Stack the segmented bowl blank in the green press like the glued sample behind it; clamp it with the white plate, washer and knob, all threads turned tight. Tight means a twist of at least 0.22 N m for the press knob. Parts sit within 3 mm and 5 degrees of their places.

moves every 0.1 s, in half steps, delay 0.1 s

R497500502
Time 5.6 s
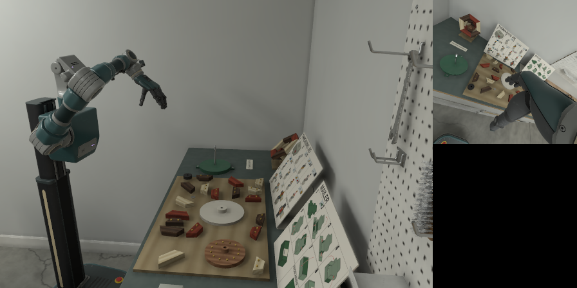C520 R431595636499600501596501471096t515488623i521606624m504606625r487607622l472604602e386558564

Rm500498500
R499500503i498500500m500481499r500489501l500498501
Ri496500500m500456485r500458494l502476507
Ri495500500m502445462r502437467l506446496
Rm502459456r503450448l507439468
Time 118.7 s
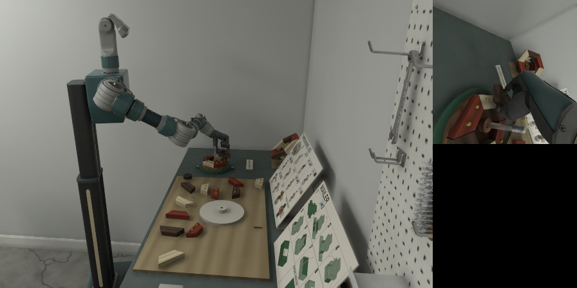C520 R512677693524592468590492542018t516523624i515567625m507545563r490543556l478542551e463622617

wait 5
R498498501
R498498501497500499500
R499498498494498499500
R499500498494498499500
hold
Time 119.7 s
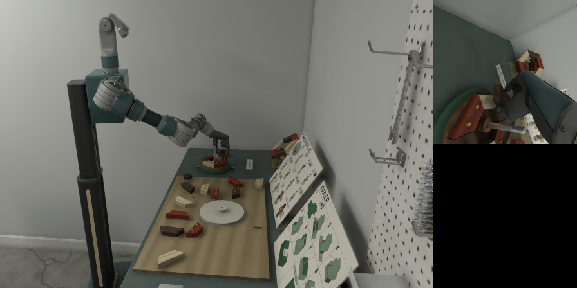C520 R512677693524591466590492543018t516523624i515567625m507545563r490543555l478542551e463622617

R498502501
R498504501
R498508501
R497508502
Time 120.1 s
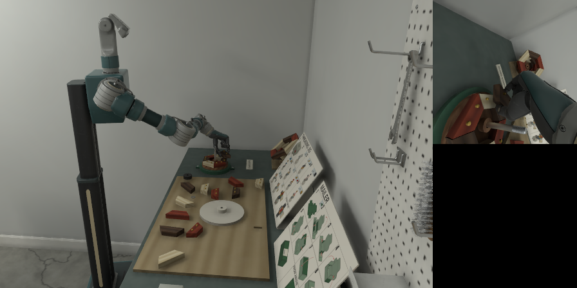C520 R512678692524590465590493543018t516523624i515567625m507545563r490543556l478542551e463622618

R496508500
R497506499
hold
R498502501
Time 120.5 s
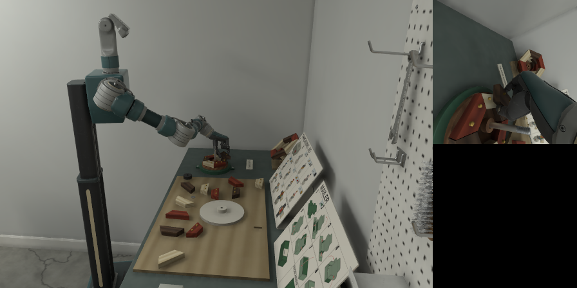C520 R512680693524590465590493543018t516523624i515567625m507545563r490543556l478542551e463623618

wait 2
Rt501513497i502488497
Rt500505499i500495499
Rt500499500i500501500
Rt500499500i500501500
Rt500498500i500502500
Rt500498500i500502500
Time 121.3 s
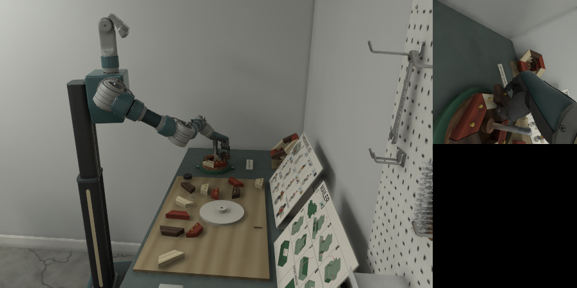C520 R512680693524590465590493543020t515522624i515569625m507545563r490543556l478542551e463623618

Rt500495500i500506500m500500501r500499501l500500501
Rt500492500i500507500m500499505r500498504l501498503
Rt500494500m500498507l501497504
Rt500499500m500499507r500498506l500499504
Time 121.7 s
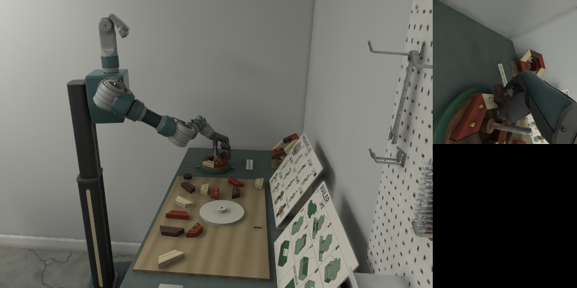C520 R512680693524590465590493543029t515516624i515576626m507544566r490542558l478541553e463623618

R498498501m499500506r500500504l500500503
R499486506m499501504r500500504l500500503
R499470510503502501500r500500502
R500448507507504503500m500500502r500500502
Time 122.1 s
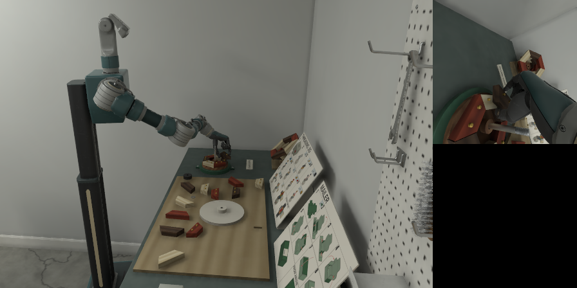C520 R513678693524591465590493543030t515516624i515577626m506543573r490541563l478540557e463623618

R501430497508506505500m500500501r500500502l501500501e520470487
R506416475511510507500l501500501
R508412453518514510500
R511428427523516511500
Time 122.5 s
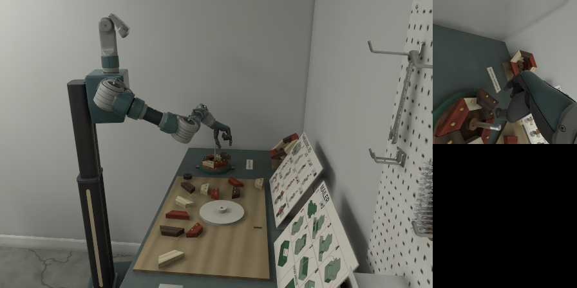C520 R513663691518594471593493537029t515516624i515577626m506543574r490541565l479540559e466617615

R512450410525518510500
R513482400525520510500e493510394
R513506396525518510500e482514391
R514522397524516509500e470520391
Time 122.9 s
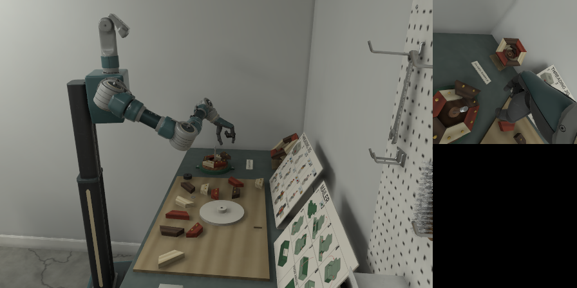C520 R516655671508599488597495523030t515516624i515577626m506543574r490541566l479540559e467618595

R512530398523516507500e460520398
R513534400525516506500e453518402
R513534400525516506500e450512404
R512534401525516506500e446506409
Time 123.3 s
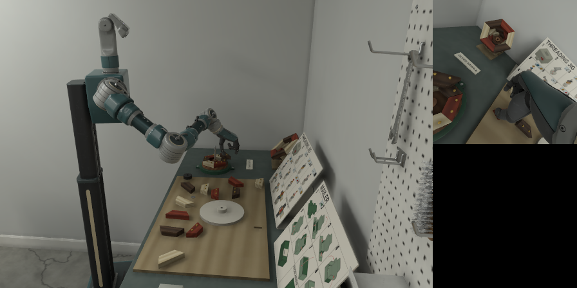C520 R519661649503600507599497510030t515516624i515577626m506543574r490541566l479540559e459622571

R512534401524516504500e443500415
R512534401523514502500e442494421
R511534399522514501500e443490427
R512536401519512500500
